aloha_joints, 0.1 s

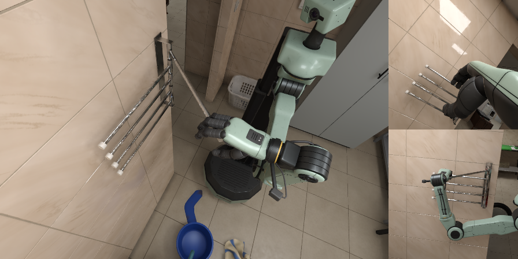R joints -4 68 97 -95 -104 16, 598 -211 1443, -5 -66 -75, -6 -75 66, 60, tips 20 17 149, 27 96 150, 5 96 150, -16 96 145. Torso joints 620. Camera 893 -164 1931, -54 -18 -82, -41 91 7
[-0.066, 1.180, 1.697, -1.654, -1.807, 0.278, 0.52, 0.020, 0.017, 0.149, 0.027, 0.096, 0.150, 0.005, 0.096, 0.150, -0.016, 0.096, 0.145, 0.620]

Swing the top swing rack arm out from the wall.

[-0.150, 1.137, 1.819, -1.781, -1.790, 0.181, 0.52, 0.020, 0.016, 0.149, 0.027, 0.095, 0.150, 0.005, 0.096, 0.150, -0.016, 0.096, 0.145, 0.620]
